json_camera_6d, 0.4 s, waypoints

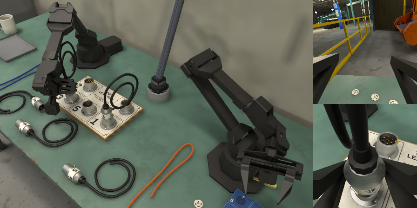R -370 -83 1105, 13 -11 99, 99 12 -12, 39. L 242 211 604, -43 66 -62, -88 -15 45, 66. Camera 794, 1 -73 -68
{"right": {"position": [-0.370, -0.083, 1.105], "rotation": [0.103, -0.987, -0.120, 0.986, 0.117, -0.117], "gripper": 0.039}, "left": {"position": [0.242, 0.211, 0.604], "rotation": [-0.204, -0.739, -0.642, -0.880, -0.149, 0.450], "gripper": 0.066}}

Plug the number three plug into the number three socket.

{"right": {"position": [-0.369, -0.076, 1.112], "rotation": [0.101, -0.988, -0.116, 0.987, 0.114, -0.111], "gripper": 0.035}, "left": {"position": [0.243, 0.210, 0.604], "rotation": [-0.203, -0.739, -0.643, -0.881, -0.149, 0.449], "gripper": 0.066}}
